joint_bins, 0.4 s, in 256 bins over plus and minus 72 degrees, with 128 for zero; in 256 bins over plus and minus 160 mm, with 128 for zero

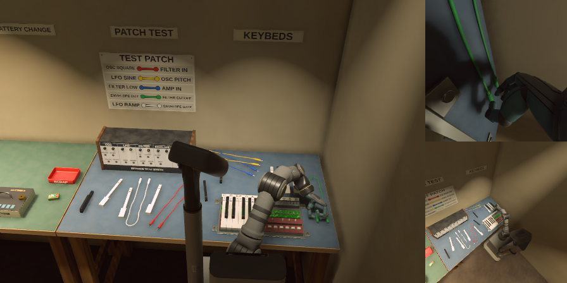R joints 33 36 5 87 -53 86 79, 335 -316 11, -62 6 -78, -18 -98 7, 7, tips 15 25 90, 15 53 92, 5 37 62. Torso joints 435. Base. Camera -845 55 1244, 81 5 -58, 6 -100 0

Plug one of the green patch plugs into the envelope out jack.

128 128 128 128 128 128 128 21 128 128 128 128 128 128 128 128 128 128 128 128 128
